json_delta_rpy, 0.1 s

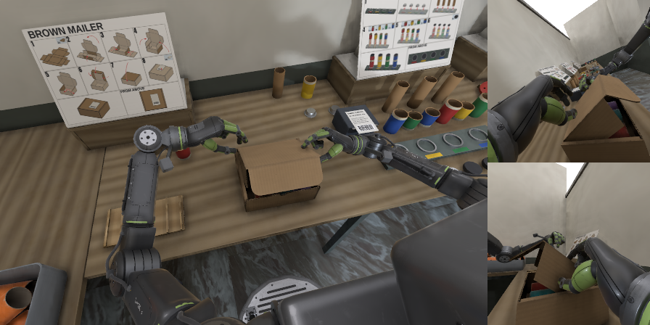R 464 -98 133, -18 93 -33, 49 37 79, 28, tips 16 18 124, 15 77 125, 6 44 74, -10 40 66, -21 39 60. L 491 120 198, -9 -69 -72, -23 72 -66, 20, tips 15 -32 124, 24 -76 125, 6 -58 125, -10 -40 66, -21 -39 60. Base. Camera 82 173 686, 58 -10 -81, -21 -98 -3

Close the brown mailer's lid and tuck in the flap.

{"right": {"grip": 0.28}, "left": {"position": {"x": -0.3, "y": -1.3, "z": 3.7}, "rotation": {"roll": 3.2, "pitch": -2.8, "yaw": -0.6}, "grip": 0.15, "middle": {"middle_x": 0.0, "middle_y": 1.6, "middle_z": 0.0}}}
